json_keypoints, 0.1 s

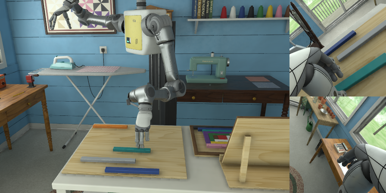R 496 -330 547, 0 0 -100, 100 0 0, 104, tips 9 -10 133, 25 112 135, 7 113 135, -11 113 131. L 429 571 51, -3 -3 -100, -63 -78 5, 29, tips 15 -28 134, 25 -73 136, 7 -73 135, -11 -44 71. Base. Camera 948 1423 604, -51 -80 -31, -84 54 -2
{"right": {"points": [495.7, -329.7, 667.4, 433.9, -330.0, 547.4, 557.6, -330.2, 547.5], "thumb": [8.8, -10.0, 133.1], "index": [24.9, 112.3, 134.9], "middle": [6.5, 112.7, 135.3], "ring": [-11.4, 113.1, 131.3]}, "left": {"points": [433.2, 575.1, 171.0, 413.8, 552.2, 52.3, 444.5, 590.1, 50.0], "thumb": [14.9, -28.2, 134.2], "index": [25.2, -73.0, 135.6], "middle": [6.7, -73.3, 135.0], "ring": [-10.7, -43.8, 71.5]}, "base": [0.0, 0.0, 0.000]}

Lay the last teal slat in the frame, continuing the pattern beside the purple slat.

{"right": {"points": [495.6, -329.8, 667.4, 433.8, -330.1, 547.4, 557.5, -330.2, 547.5]}, "left": {"points": [460.2, 553.4, 165.9, 444.5, 533.9, 46.0, 475.3, 571.9, 45.8], "thumb": [14.4, -28.2, 134.2], "index": [25.1, -73.0, 135.6], "middle": [6.7, -73.3, 134.9], "ring": [-10.7, -43.9, 71.6]}, "base": [-0.1, 0.2, 0.000]}
